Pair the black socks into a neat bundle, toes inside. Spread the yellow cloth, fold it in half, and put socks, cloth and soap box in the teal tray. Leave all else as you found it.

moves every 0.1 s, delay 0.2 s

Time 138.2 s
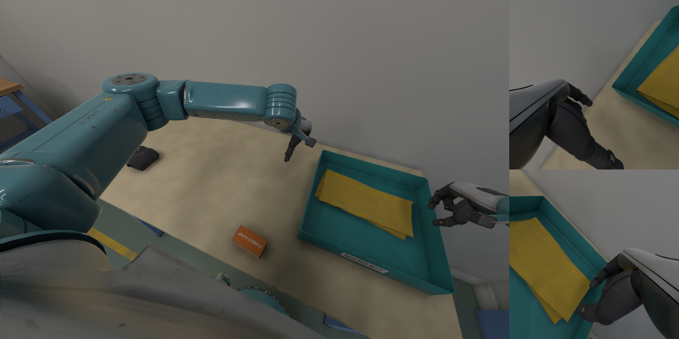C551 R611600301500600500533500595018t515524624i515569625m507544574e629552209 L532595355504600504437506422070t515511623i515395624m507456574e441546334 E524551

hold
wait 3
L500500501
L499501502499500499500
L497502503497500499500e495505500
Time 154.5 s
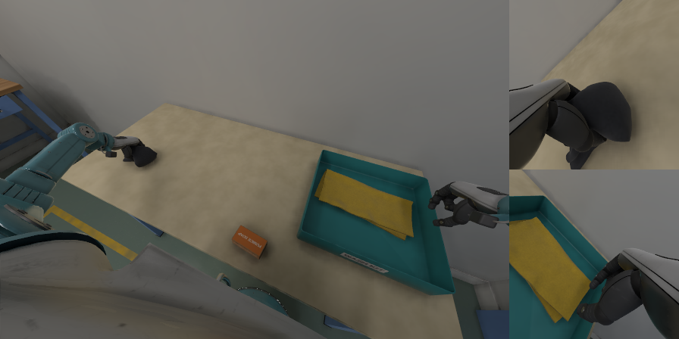C551 R611600301500600500532500595018t515524624i515569625m507544574e628552209 L376634379500600500470500404015t516467623i521437625m504436625e383573289 E524551

L502465499
L502466499e490482495
L502472500e493485497
L502484500e496491499
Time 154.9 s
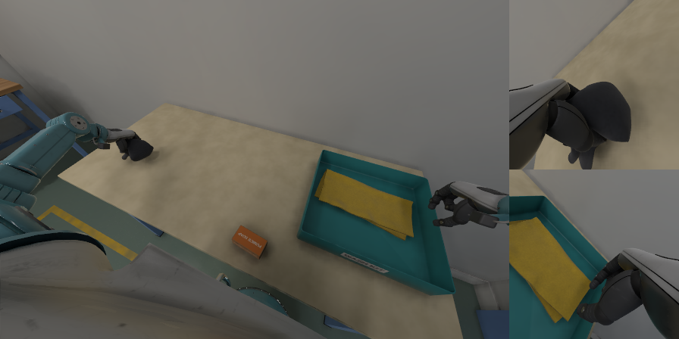C551 R611600301500600500532500595018t515524624i515569625m507544574e628552209 L376622378500600500470500404015t516467623i522437625m504436625e379567286 E524551

hold
hold
hold
hold
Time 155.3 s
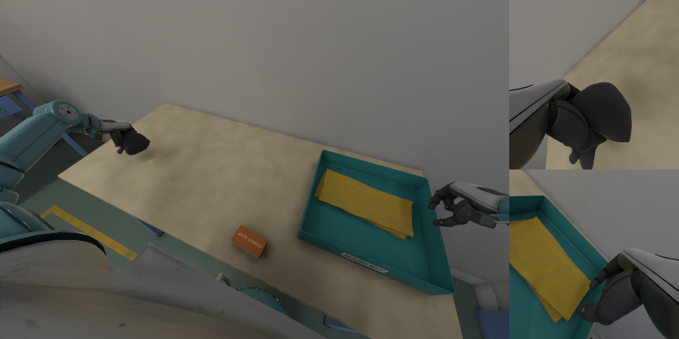C551 R611600301500600500532500595018t515524624i515569625m507544574e628552209 L377616378500600499470499404015t516467623i522437625m504436625e378565286 E524551

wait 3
Le504509500
Le507515501
L505495499e506515499
L516485496e502509495
